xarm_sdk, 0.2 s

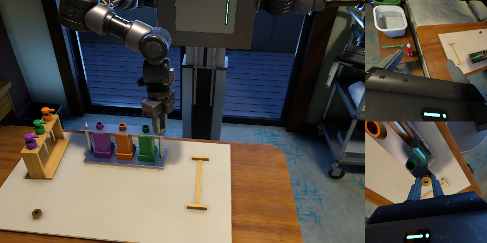R 479 -112 159, 0 0 -100, -89 46 0, 26. L 480 429 346, 69 -34 -64, -42 -91 3, 110. Base. Camera 1289 56 820, -79 -9 -61, -12 99 1
right.set_servo_cartesian([479.1, -112.0, 159.2, -180.0, 0.2, -117.3])
right.set_gripper_position(199)
left.set_servo_cartesian([479.6, 428.9, 346.5, 177.5, -50.4, -23.1])
left.set_gripper_position(850)
base.move(0.0, 0.0, 0.0)

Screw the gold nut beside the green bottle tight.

right.set_servo_cartesian([479.1, -111.8, 159.4, -180.0, 0.2, -146.8])
right.set_gripper_position(123)
left.set_servo_cartesian([479.6, 428.5, 346.8, 177.5, -50.4, -23.1])
base.move(-0.1, 0.0, 0.0)
